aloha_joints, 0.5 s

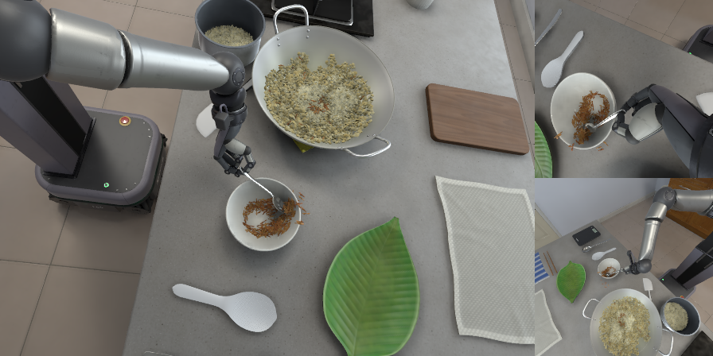R joints 107 36 42 86 75 68 72, 579 -295 77, 73 -51 -45, -59 -15 -79, 0, tips 15 32 90, 16 42 91, 5 38 52, -8 37 47. Torso joints 818. Camera 548 -543 682, 11 37 -92, 98 9 15
[1.873, 0.624, 0.725, 1.507, 1.304, 1.181, 1.261, 0.00, 0.015, 0.032, 0.090, 0.016, 0.042, 0.091, 0.005, 0.038, 0.052, -0.008, 0.037, 0.047, 0.818]

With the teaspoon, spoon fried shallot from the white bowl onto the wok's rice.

[1.909, 0.826, 0.722, 1.740, 0.961, 0.986, 1.716, 0.00, 0.017, 0.039, 0.087, 0.018, 0.035, 0.087, 0.005, 0.038, 0.052, -0.008, 0.036, 0.047, 0.818]
